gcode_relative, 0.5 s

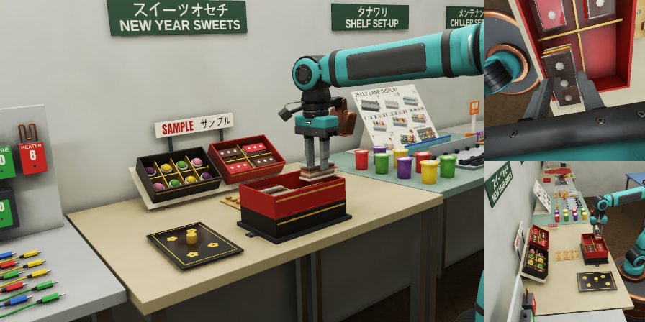R 391 217 993, 0 0 -100, 93 37 0, 39. Camera -618 602 1246, 96 -18 -22, -20 -98 -7

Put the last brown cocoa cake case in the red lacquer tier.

G91 G1 X-0.1 Y0.2 Z-20.1 A0.0 B0.0 C0.0 S35.5
